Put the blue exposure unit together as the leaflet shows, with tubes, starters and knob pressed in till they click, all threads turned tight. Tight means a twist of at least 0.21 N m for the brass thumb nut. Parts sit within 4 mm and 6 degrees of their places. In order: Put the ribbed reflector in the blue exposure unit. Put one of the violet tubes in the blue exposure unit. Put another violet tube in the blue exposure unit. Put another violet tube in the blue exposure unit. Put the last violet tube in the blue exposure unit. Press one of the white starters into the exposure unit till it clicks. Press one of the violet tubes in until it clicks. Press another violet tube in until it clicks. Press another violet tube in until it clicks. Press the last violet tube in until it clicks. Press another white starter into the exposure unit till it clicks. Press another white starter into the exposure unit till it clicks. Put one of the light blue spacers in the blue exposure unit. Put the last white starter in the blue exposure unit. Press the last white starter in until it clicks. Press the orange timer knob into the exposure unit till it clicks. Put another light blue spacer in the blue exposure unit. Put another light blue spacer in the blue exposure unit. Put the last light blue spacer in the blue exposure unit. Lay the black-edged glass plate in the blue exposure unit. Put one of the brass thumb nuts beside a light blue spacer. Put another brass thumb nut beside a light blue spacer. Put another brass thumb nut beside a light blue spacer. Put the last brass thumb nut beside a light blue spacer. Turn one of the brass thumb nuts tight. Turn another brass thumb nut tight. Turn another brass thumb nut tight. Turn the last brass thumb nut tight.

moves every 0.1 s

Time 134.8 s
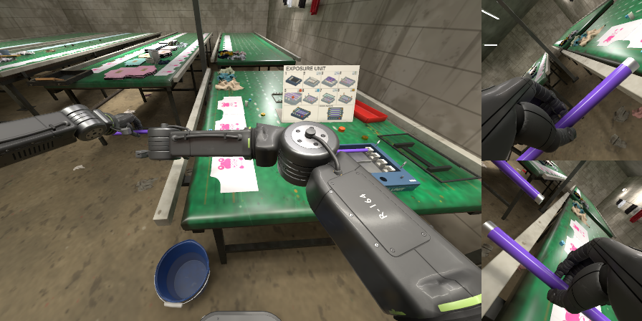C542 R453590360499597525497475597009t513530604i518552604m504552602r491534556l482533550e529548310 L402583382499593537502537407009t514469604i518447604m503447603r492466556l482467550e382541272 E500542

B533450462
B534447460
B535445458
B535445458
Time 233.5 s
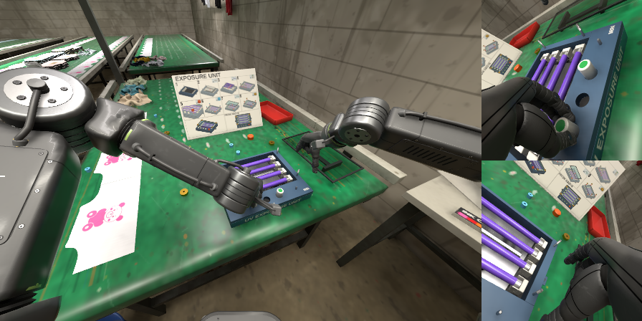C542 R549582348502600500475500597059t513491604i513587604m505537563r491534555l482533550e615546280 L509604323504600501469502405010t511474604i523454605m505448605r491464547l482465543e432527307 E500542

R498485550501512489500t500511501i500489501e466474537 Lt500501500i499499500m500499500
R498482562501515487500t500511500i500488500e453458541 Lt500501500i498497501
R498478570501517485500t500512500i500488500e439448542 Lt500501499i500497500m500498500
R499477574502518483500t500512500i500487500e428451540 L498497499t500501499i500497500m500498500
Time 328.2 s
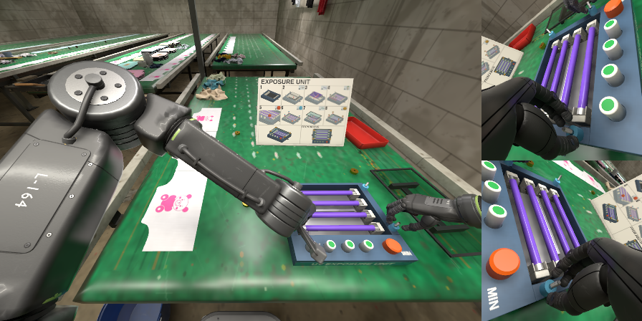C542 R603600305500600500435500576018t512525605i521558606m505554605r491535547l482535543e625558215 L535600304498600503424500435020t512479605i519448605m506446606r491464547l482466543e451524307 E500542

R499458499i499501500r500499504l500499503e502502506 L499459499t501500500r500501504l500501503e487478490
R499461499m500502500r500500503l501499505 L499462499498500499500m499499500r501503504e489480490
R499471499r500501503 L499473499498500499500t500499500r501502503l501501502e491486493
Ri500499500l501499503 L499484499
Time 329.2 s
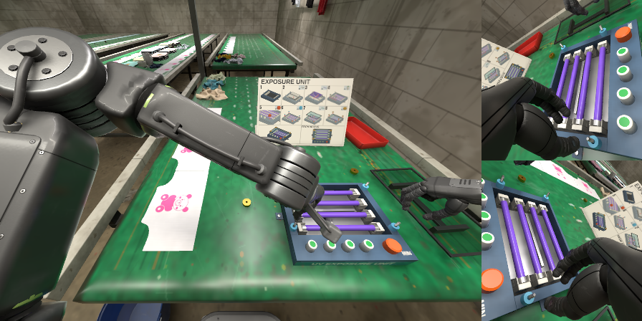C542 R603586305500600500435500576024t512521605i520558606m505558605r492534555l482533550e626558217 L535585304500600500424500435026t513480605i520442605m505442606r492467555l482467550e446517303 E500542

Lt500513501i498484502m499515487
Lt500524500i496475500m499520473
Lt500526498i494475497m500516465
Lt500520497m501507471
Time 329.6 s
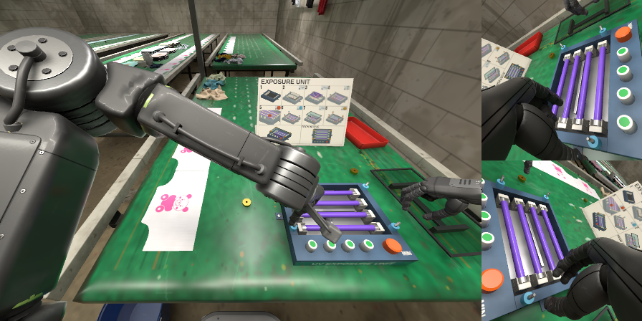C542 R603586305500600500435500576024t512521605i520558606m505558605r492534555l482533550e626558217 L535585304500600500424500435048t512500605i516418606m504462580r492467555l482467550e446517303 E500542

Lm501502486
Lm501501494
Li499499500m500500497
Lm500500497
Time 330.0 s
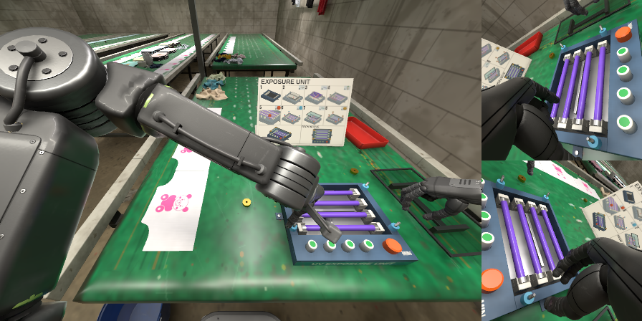C542 R603586305500600500435500576024t512521605i520558606m505558605r492534555l482533550e626558217 L535585304500600500424500435061t512511603i513412604m505463563r492467555l482467550e446517303 E500542

Rt501498500i500503500m500499499
Rt500490501i498511501m499489492
Rt500479501i496522501m499481479
Rt500473499i496526499m500482467
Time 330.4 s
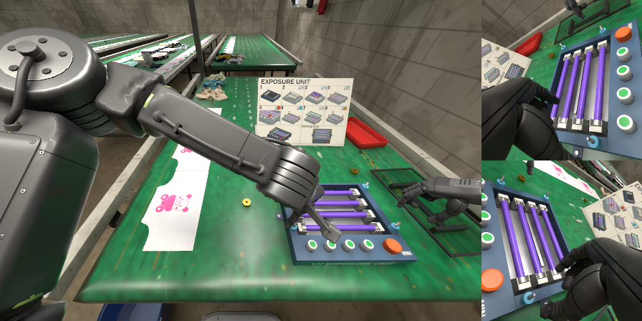C542 R603586305500600500435500576038t512508606i518574608m504543592r492534555l482533550e626558217 L535585304500600500424500435060t512511603i513412604m505464562r492467555l482467550e446517303 E500542

Rt501477497i495520496m501488469
Ri496510497m501496480
hold
Rm500500495
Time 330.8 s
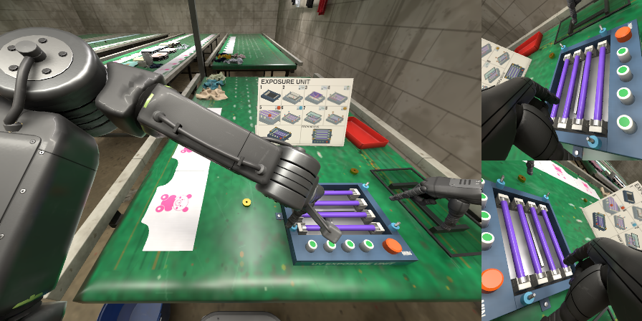C542 R603586305500600500435500576059t513490603i513588604m505536566r492534555l482533550e626558217 L535585304500600500424500435060t512511603i513412604m505464562r492467555l482467550e446517303 E500542

Rt500499500
hold
Rm500500499
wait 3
B500500497
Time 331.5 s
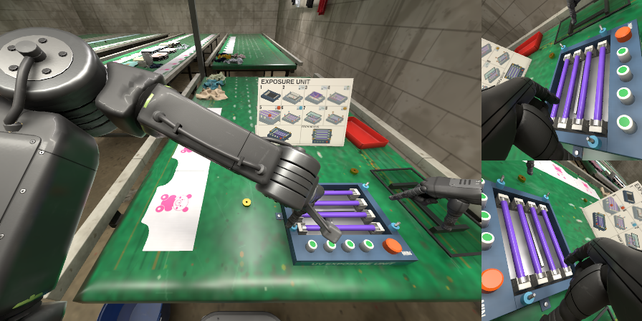C542 R603586305500600500435500576061t513489603i513588604m505536563r492534555l482533550e626558217 L535585304500600500424500435060t512511603i513412604m505464562r492467555l482467550e446517303 E500542

B498498490
B496496479
B494494467
R500499498500500500500 B492493456
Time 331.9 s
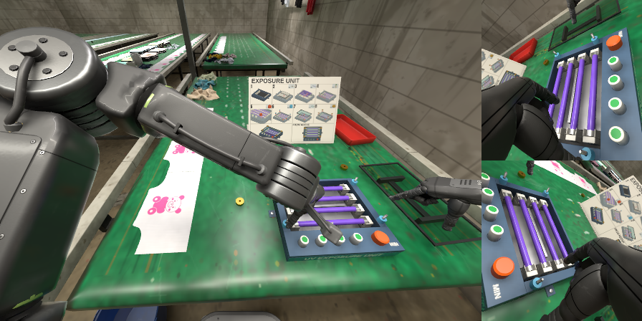C542 R603586304500600500435500576061t513489603i513588604m505536563r492534555l482533550e626558216 L535585303500600500424500435060t512511603i513412604m505464562r492467555l482467550e447517303 E500542

B490491447
B489490439
B488489433
B486488428
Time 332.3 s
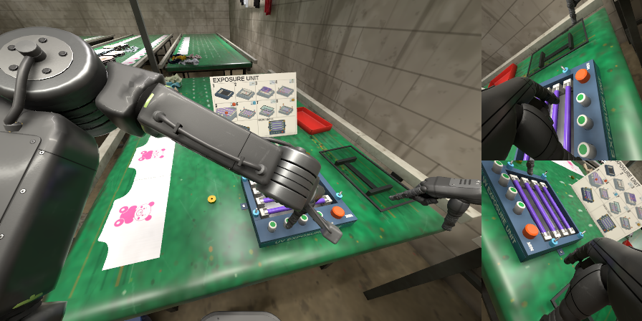C542 R603586305500600500435500576061t513489603i513588604m505536563r492534555l482533550e626558217 L535585304500600500424500435060t512511603i513412604m505464562r492467555l482467550e447517303 E500542

B485488424
B485488422
B486488423
B486488425
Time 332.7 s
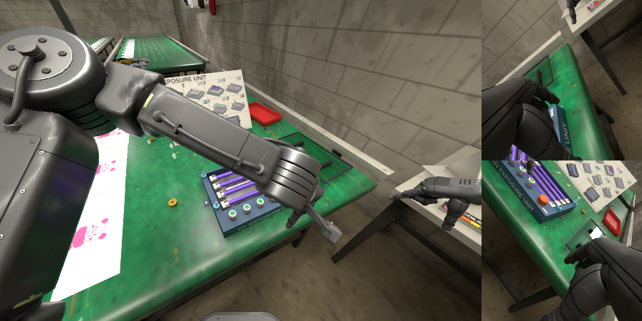C542 R603586305500600500435500576061t513489603i513588604m505536563r492534555l482533550e626558213 L535585304500600500424500435060t512511603i513412604m505464562r492467555l482467550e449517304 E500542

L499500500 B487488428
B488489433
B489490440
R499499499 B490492449
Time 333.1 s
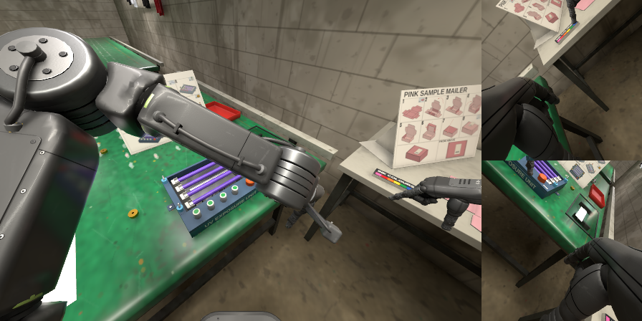C542 R603586305500600500435500576061t513489603i513588604m505536563r492534555l482533550e626558214 L535586304500600500424500435060t512511603i513412604m505464562r492467555l482467550e448517304 E500542

B492493458
B494495468
B497496479
B499498490
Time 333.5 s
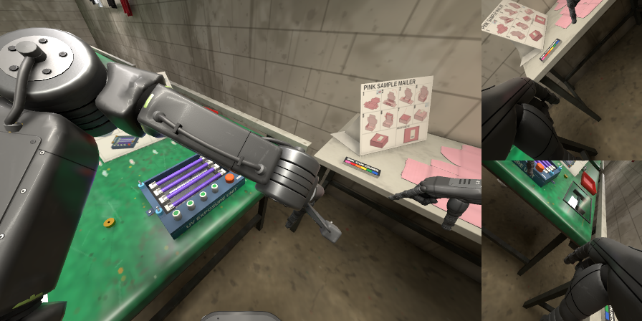C542 R603586305500600500435500576061t513489603i513588604m505536563r492534555l482533550e626558217 L535585304500600500424500435060t512511603i513412604m505464562r492467555l482467550e446517304 E500542

B504499491
B511499481
B521497465
B529495450
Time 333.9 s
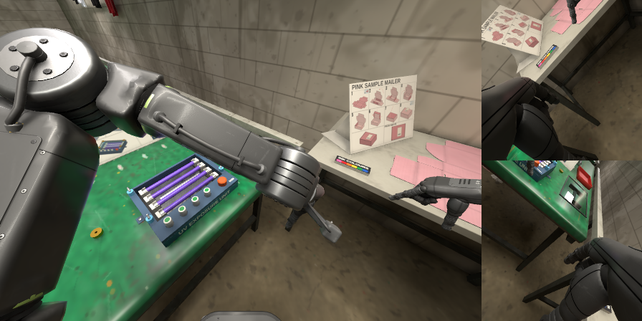C542 R603585305500600500435500576061t513489603i513588604m505536563r492534555l482533550e626558218 L535585304500600500424500435060t512511603i513412604m505464562r492467555l482467550e447517305 E500542

B534493439
B537492433
B539492432
B537493435
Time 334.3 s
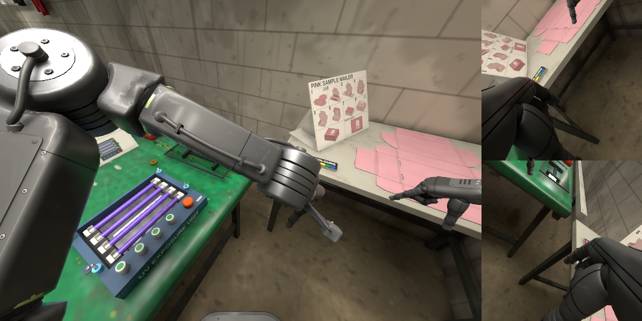C542 R603586305500600500435500576061t513489603i513588604m505536563r492534555l482533550e626558217 L535586304500600500424500435060t512511603i513412604m505464562r492467555l482467550e447517304 E500542

B532494442
B526495454
B518497468
B509499484
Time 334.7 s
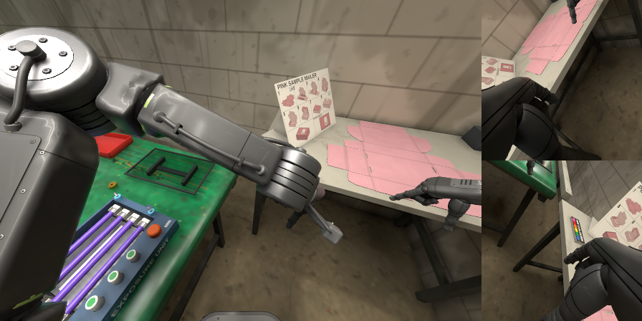C542 R603586304500600500435500576061t513489603i513588604m505536563r492534555l482533550e625558216 L535586303500600500424500435060t512511603i513412604m505464562r492467555l482467550e446517303 E500542

hold
hold
hold
hold
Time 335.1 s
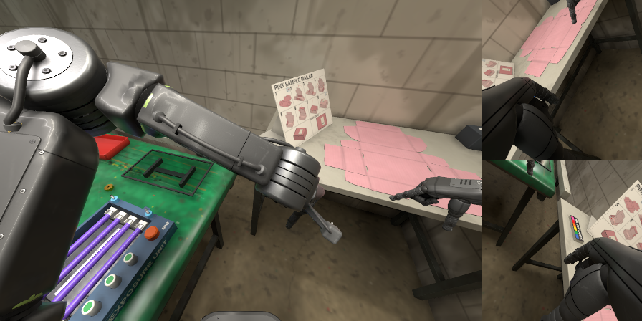C542 R603585305500600500435500576061t513489603i513588604m505536563r492534555l482533550e626558217 L535585304500600500424500435060t512511603i513412604m505464562r492467555l482467550e447517304 E500542

hold
hold
R484500503500503501500 L485500505500499499500
R469501509500507502500 L471501512499497498500
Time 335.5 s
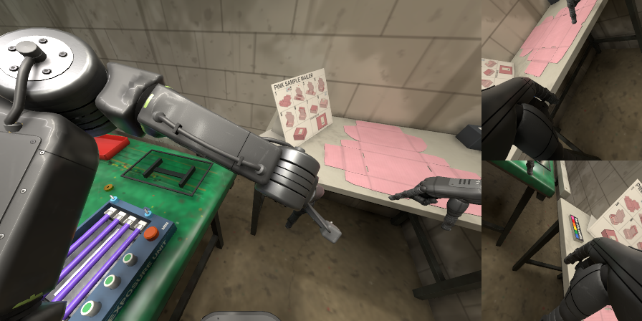C542 R602586305500600500435500576061t513489603i513588604m505536563r492534555l482533550e626558217 L534586304500600500424500435060t512511603i513412604m505464562r492467555l482467550e445517304 E500542

R449503516499511504500 L453503521498495497500
R436504521499514505500 L441504528498493497500e437510495
R429505523499515506500 L434505531497492496500e430512488
R426505523500515506500 L432505532497492496500e429514482
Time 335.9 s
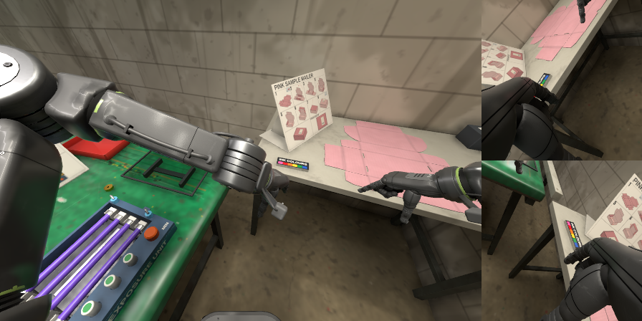C542 R583587311495600499447499585060t513489603i513588604m505536563r492534555l482533550e628555226 L517587313504600498429501429060t512511603i513412604m505464562r492467555l482467550e426521302 E500542

R426505523500516507500 L431505531497492496500e430516476
R425505524500516507500 L431505531498493497500
R425506524500516507500 L431505532498492497500
R425506524500516507500 L431506532497492497500
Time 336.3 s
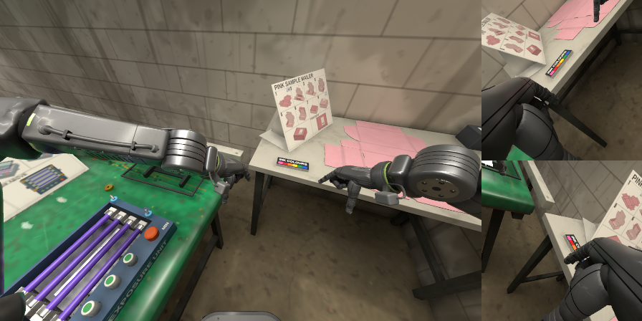C542 R558589320488599499464497593060t513489603i513589604m505536563r492534555l482533550e628554249 L494589324510599495436502423060t512511603i513412604m505464562r492467555l482467550e402527293 E500542

R425505524500516507500 L431505532497492496500
R425505524500517507500e462497590 L431505532497492496500e458521464
R425505524500517507500e452496588 L431505532498492496500e466519466
R425505524500517506500e442487582 L431505532498492496500
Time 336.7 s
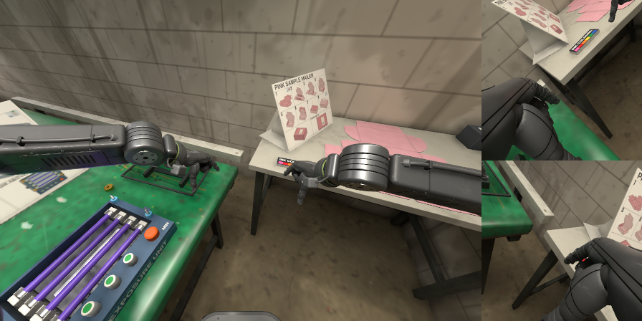C542 R533591328480598501483496598060t513489603i513589604m505536563r492534555l482533550e617553279 L470591335515599493444503417060t512511603i513412604m505464562r492467555l482467550e387535280 E500542

R425506524499516506500e433477574 L431505532498492496500
R425506524499516506500e425465564 L431505532497492497500
R426506524500517506500e419458553 L431505532497492497500
R427506524500517506500e413454541 L432505532498493497500
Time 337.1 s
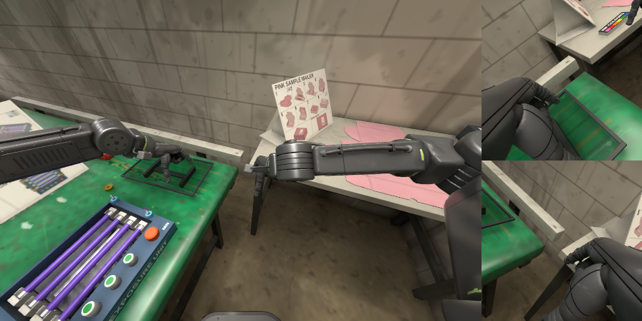C542 R510594335474597502499497600060t513489603i513589604m505536563r492534555l482533550e593543301 L450592344520598491451502413060t512511603i513412604m505464562r492467555l482467550e380541271 E500542

R428505524500517506500e410459530 L432505532498493496500
R429505525500517505500e409470521 L432505531498492496500
R429507525500517506500e411486515 L433505531498492497500
R433511523500516506500e419502510 L433504532498492497500
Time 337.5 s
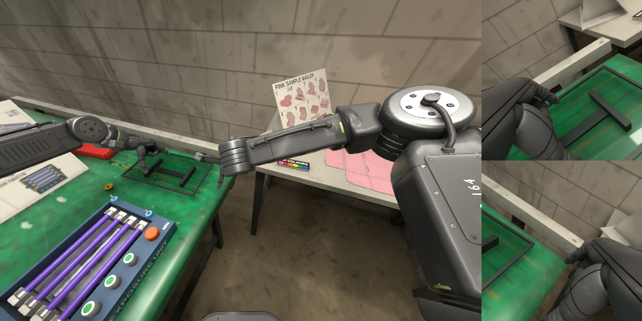C542 R482596344469595507521499598060t513489603i513589604m505536563r492534555l482533550e563532310 L424594357527596490460502408060t512511603i513412604m505464562r492467555l482467550e379545270 E500542

R450520517 L433504532498492497500
R470527510501506502500 L434505532498492497500
R487523504501503501500 L435507532498492497500
L440511530498493497500
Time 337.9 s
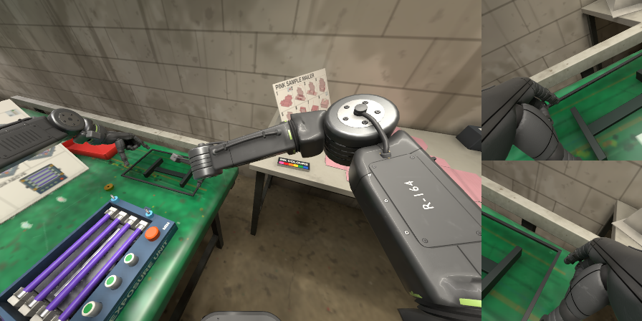C542 R468604349466594511531500595060t513489603i513589604m505536563r492534555l482533550e547537312 L401596368532594490469500405060t512511603i513412604m505464562r492467555l482467550e383549277 E500542

L456520522499495498500
L475528512
L490523504
hold
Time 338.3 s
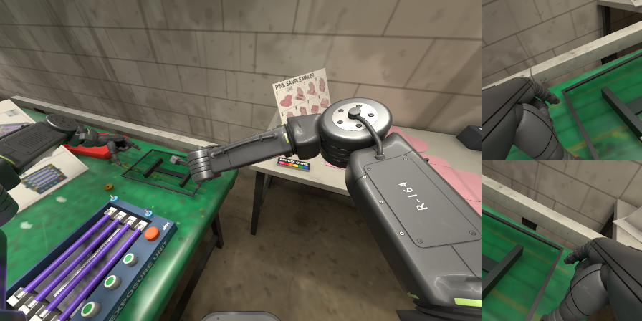C542 R468605349466593511531500595060t513489603i513589604m505536563r492534555l482533550e546538312 L388604373535593490473500404060t512511603i513412604m505464562r492467555l482467550e389555286 E500542

hold
L502500499
hold
hold
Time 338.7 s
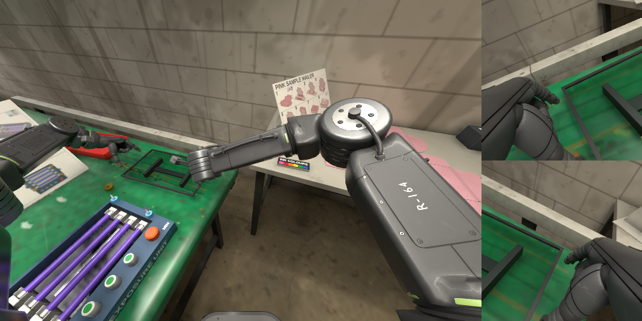C542 R468605349466593511531500595060t513489603i513589604m505536563r492534555l482533550e546538312 L388605374535593490473500404060t512511603i513412604m505464562r492467555l482467550e390556287 E500542

hold
hold
R502499499 L503498498
L504498497
hold
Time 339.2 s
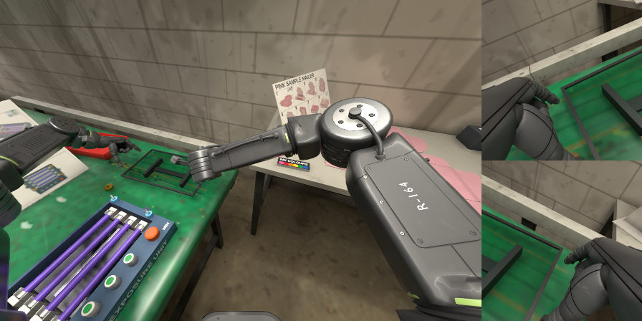C542 R468605349466593511531500595060t513489603i513589604m505536563r492534555l482533550e547538312 L388605374535593490473500404060t512511603i513412604m505464562r492467555l482467550e389556286 E500542

hold
hold
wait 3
R499509499 L502508497
R498518499 L503517496500499500500
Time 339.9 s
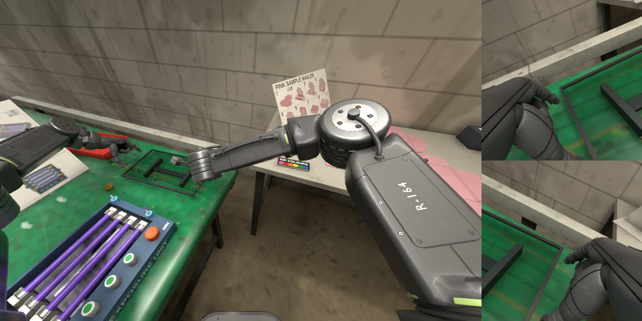C542 R468606349466593511531500595060t513489603i513589604m505536563r492534555l482533550e546539312 L389606373535593490473500404060t512511603i513412604m505464562r492467555l482467550e389556286 E500542

R498525499 L503524496
R499525499e493515502 L502524498
R500518499e495510501 L502517498
Re497504500
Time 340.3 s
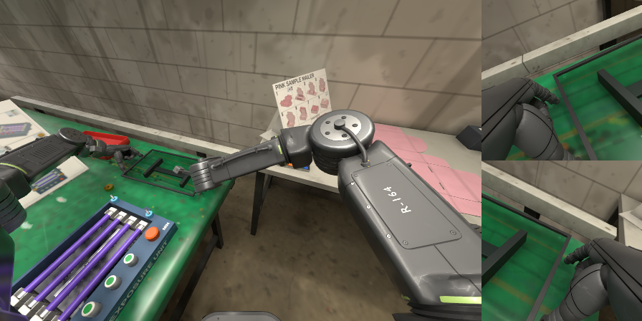C542 R467614349466593511531500595060t513489603i513589604m505536563r492534555l482533550e544544313 L389614373535593490474500404060t512511603i513412604m505464562r492467555l482467550e389560286 E500542

hold
hold
hold
L501499499
hold
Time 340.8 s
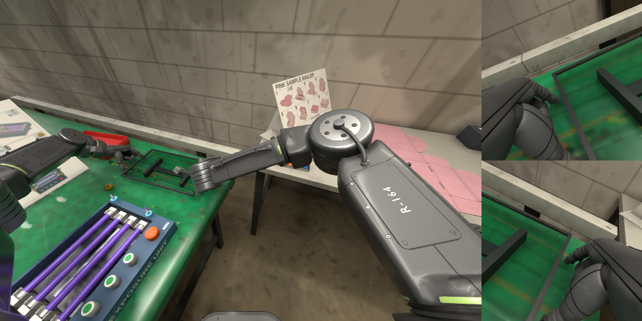C542 R467614349466593511531500595060t513489603i513589604m505536563r492534555l482533550e544543313 L389614373535593490474500404060t512511603i513412604m505464562r492467555l482467550e389560286 E500542

hold
R498500500 L504499497500500501500
R494500501500499501500e496509501 L508499496
R491499502e496512501 L511498495
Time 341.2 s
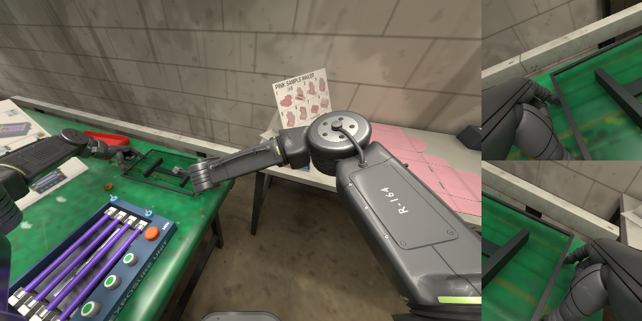C542 R466614349466593511531500595060t513489603i513589604m505536563r492534555l482533550e543544313 L391614372534593490473500404060t512511603i513412604m505464562r492467555l482467550e388560285 E500542

R490499502e494513501 L512498495
R492499501e493512501 L510499495
Ri501500500 Lt504500501
Rt506500501i503500501 Lt507500501i504499500
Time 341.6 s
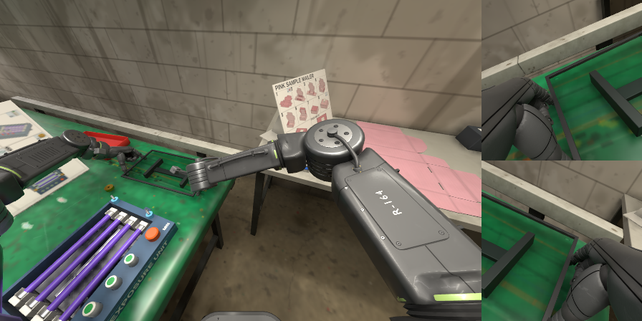C542 R464615350466593511531500595061t507489602i509589603m505536563r492534555l482533550e543548313 L392615371534594491474500403061t506511602i509412603m505464562r492467555l482467550e387559283 E500542

Rt508500501i505500501 L506500498t509500501
Rt510501501i506500501 Lt510499501i506499500
Rt511501501i507500501 Lt512499501i507499500
Rt512501501 Lt513499501i508499500
Rt513500501i508499501 Lt513499501
R496499500 L507499498t513499501i508498501
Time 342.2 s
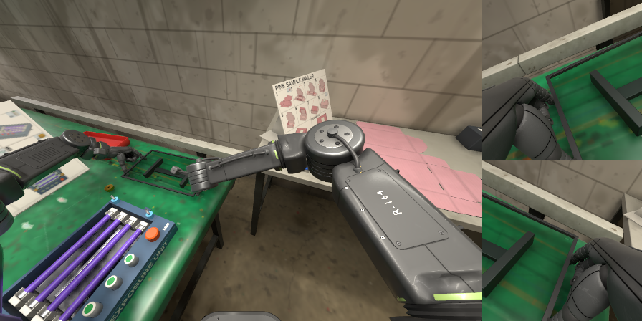C542 R464615350465593511531501595060t508490603i510589603m505536563r492534555l482533550e543549313 L392615371534594491474500403061t508511602i510412604m505464562r492467555l482467550e387559283 E500542

R496498500t514500500i508499501e496507500 L508498498t514498501i509498501
R496495500t515500501i508500501e499508500 L508496498t515498500
R496493500t516500500e499507500 L508493499t516499500
R496489499t516499500i509500501e495501500 L508489498i509500501
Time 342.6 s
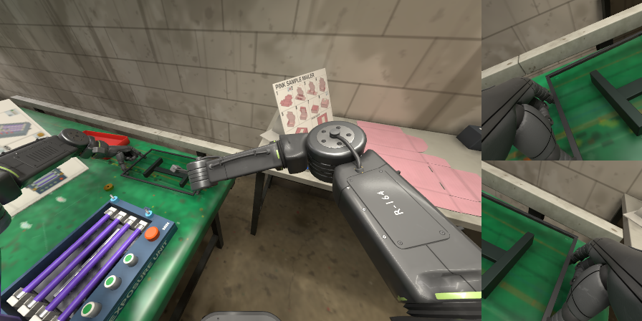C542 R465614350465593511531501595060t508490603i511589603m505536563r492534555l482533550e545550313 L392614371534593490474500403060t509510603i511410603m505464562r492467555l482467550e387558282 E500542

R495485499t517499500i509499501e495493499 L508485498t516500500i509500501
R495480499t517499500i509499501e494486498 L508481498t513499500
R495474499t518500500i509499501e495485498 L509476498t512498500i509501501
R497467499e498483498 L511469498t511498500
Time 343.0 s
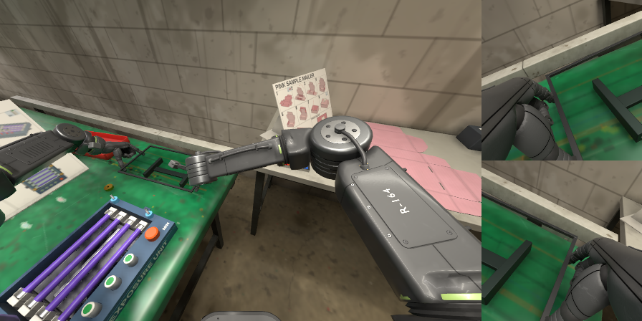C542 R465609350465593511531501595061t510489603i512589604m505536563r492534555l482533550e545546313 L392608371534593491474500403061t510510603i512409603m505464562r492467555l482467550e386556282 E500542

R501463499t518501500i509500501e500477497 L514464498t509499500i510502501
R509463501501498500500t518501500e510474496 L522464496501500500500t507499500
R518467504500496500500 L529468493501499500500t509499500i510503502
R528475506500494500500 L538476490500496500500t508499500
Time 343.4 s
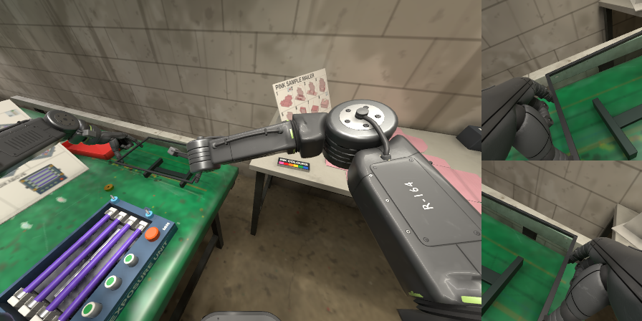C542 R469598350465593511530500596061t512489603i513590604m505536563r492534555l482533550e550538312 L395598371535593491476500403059t508508603i512409603m505464562r492467555l482467550e384551279 E500542

R536483509500492500500 L544483488500495500500
R542490511500490500500 L550489486500493500500i511505502
R545493512500490499500t515501500e547496492 L554492484501493500500i511506503
R547493512500489499500e547496489 L556494483501492500500
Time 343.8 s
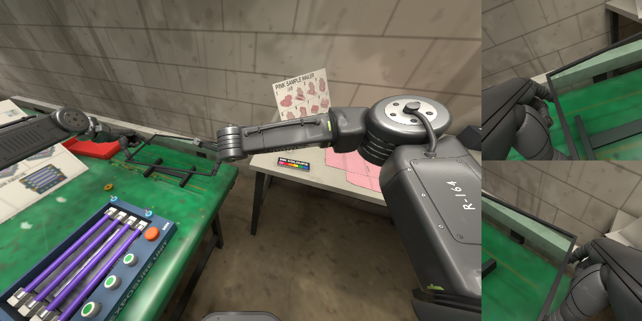C542 R483594354464593507520500598061t513489603i513589604m505536563r492534555l482533550e566536310 L408593368535594494486499401058t508507602i512410603m505464562r492467555l482467550e380547273 E500542

R547493512500489500500e545498487 L557494483501493500500i511505503
R547494511500489500500i508499501e544501485 L557494483501492500500
R546495511500489500500t515502500e541503484 L558494483501493500500i511507503
R544494511500489500500t514502500e536504484 L556494484501493500500
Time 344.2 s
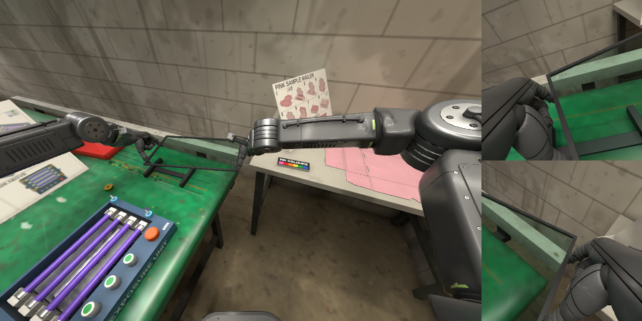C542 R500593359464593503509500600061t512489603i513589604m505536563r492534555l482533550e583536305 L424592363535594499499499400059t508508602i512410603m505464562r492467555l482467550e380544270 E500542

R540494510500490500500e531503484 L553495485501494500500
R532494509501492500500e523502487 L546495487501495500500e510487512
R523495506501493500500 L538496490501497500500t507499501i512506503
R512496503t512502500 L526497493501499500500t508499501
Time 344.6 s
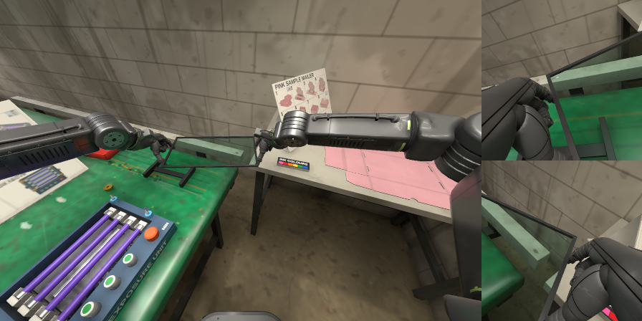C542 R514591363463593500499500600061t513489603i513589604m505536563r492534555l482533550e594537299 L437591360535593502508500400059t508508602i512410603m505464562r492467555l482467550e381540273 E500542

Rt511502501i507499501 Lt506499501i512507503
R496498498t510503501 Lt507499501
R493498497500499499500t510503501 L508498498t507498500
Rt510503501
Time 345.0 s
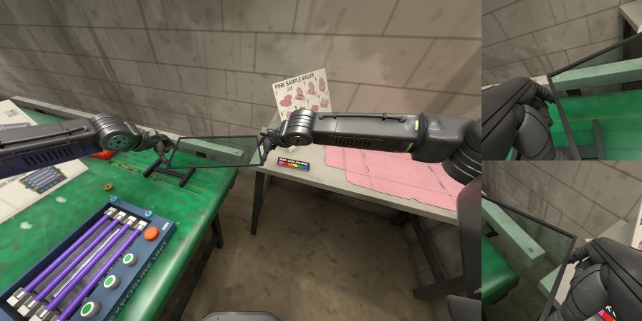C542 R516591363463593499498500600060t511490603i513589604m505536563r492534555l482533550e595537298 L440591359536593503510500400059t509509603i513411604m505464562r492467555l482467550e382539273 E500542

Rt510502500
hold
Lt507499501 B499500501
Rt509501500 Lt506499501 B494501510
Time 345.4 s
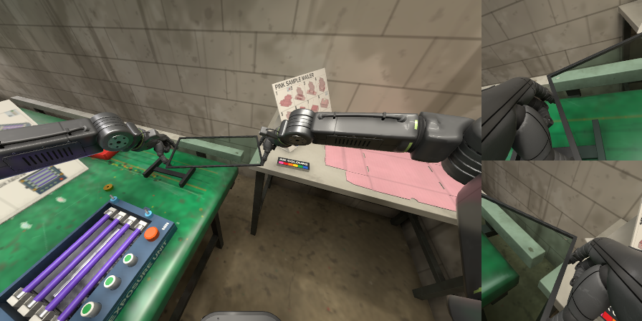C542 R516591363464593499498500600059t510491603i512589604m505536563r492534555l482533550e595537298 L440591359536593503510500400058t510508602i513411604m505464562r492467555l482467550e382539273 E500542

B486502525
R492497495t509501500 B478502540
Rt508501500i509498501 B470503553
Rt505502500 Lt503498500 B465504562
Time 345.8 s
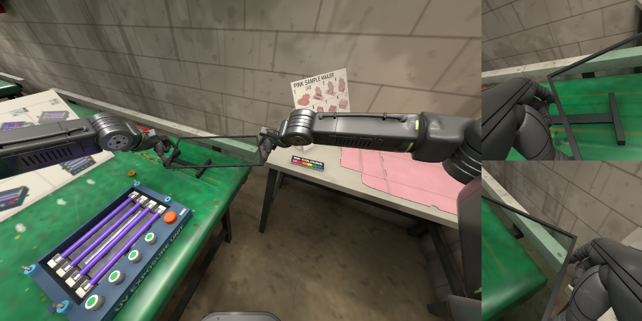C542 R516591363464593499499500600059t510492603i512590603m505536563r492534555l482533550e595537297 L440591358536593503510500400059t510509602i513411604m505464562r492467555l482467550e381539272 E500542

Rt507501500 Lt505498500 B462504567
Rt505501500 Lt506498500i511505502 B461503568
Lt504498501 B463503565
Rt507501500 Lt502498501 B468503557
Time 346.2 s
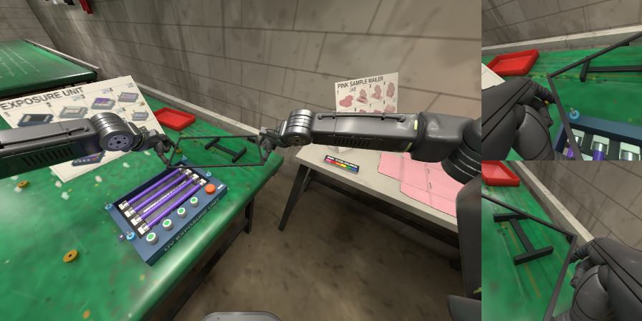C542 R516591363464593499499500600058t509493602i512589603m505536563r492534555l482533550e595537299 L440591359536593504510500400058t511508602i513412604m505464562r492467555l482467550e382539273 E500542

Ri510496502 Lt506499501 B475502546
Ri510495502 Lt506498501 B483502532
Ri509494502 Lt505498501i511504502 B492501516
Rt507500501i510493503 Lt504498501
